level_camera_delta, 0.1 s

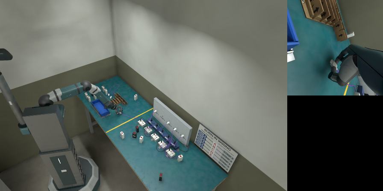R -235 1603 1581, 31 93 -19, 52 0 85, 4, tips 18 33 106, 18 60 108, 6 45 63. Base. Camera 1617, 1 65 76, 100 -1 0

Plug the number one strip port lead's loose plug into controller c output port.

R500490500500500500497t500502499i500497499m500500503
